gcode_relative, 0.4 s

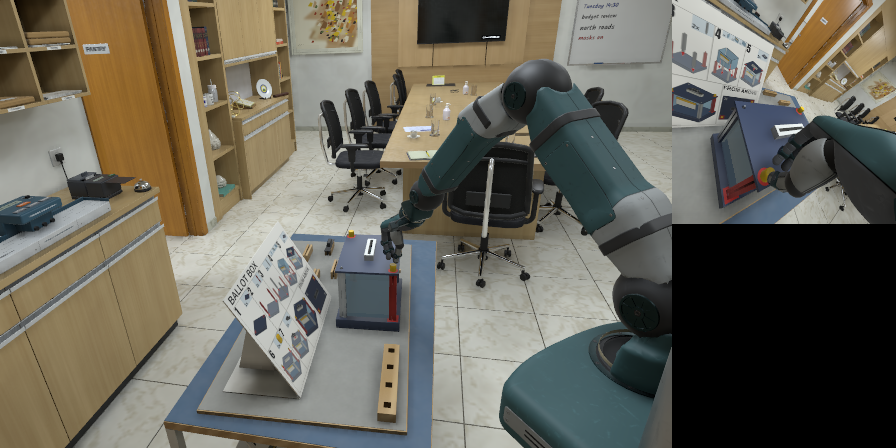R 677 21 243, 0 0 -100, 100 1 0, 11, tips 15 32 124, 21 57 126, 4 59 125. Base. Camera -196 587 807, 83 -39 -41, -44 -90 -4

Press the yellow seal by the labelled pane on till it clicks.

G91 G1 X-0.6 Y-0.4 Z0.1 A0.0 B0.0 C0.0 S0.0
M100 (thumb) 0.2 4.2 0.1
M100 (index) 0.0 -3.4 -0.9
M100 (middle) 0.0 -6.1 0.1
